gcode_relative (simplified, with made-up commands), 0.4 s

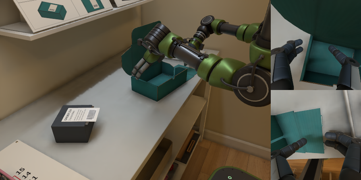R 514 -223 801, 12 25 -96, -7 -96 -26, 43, tips 0 -31 130, 12 30 131, -12 30 131. L 553 117 885, 55 5 -83, 12 -99 2, 70, tips 0 44 145, 12 -43 146, -12 -43 146. Base. Camera -5 747 1289, 59 -62 -51, -74 -67 -4

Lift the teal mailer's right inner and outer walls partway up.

T1 G91 G1 X0.0 Y0.0 Z0.0 A0.0 B0.0 C0.0 S43.9
T2 G91 G1 X-10.2 Y-26.2 Z3.4 A-1.2 B10.4 C10.7 S72.5
